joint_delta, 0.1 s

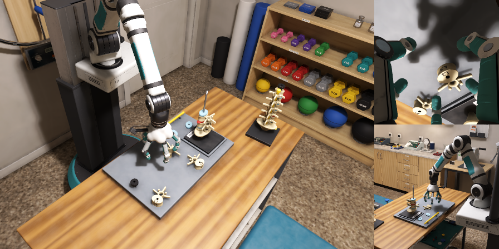R joints 24 29 112 4 39 -104, 510 -187 88, 1 5 -100, 24 97 5, 102, tips 0 -59 147, 56 -18 147, 35 48 146, -35 48 146, -56 -19 146. Torso joints 675. Base. Camera 943 -790 921, -35 65 -68, 84 54 8

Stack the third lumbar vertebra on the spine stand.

R499522502502475523499t500500500i499500500m501501500r500499500l500500500 B500500500
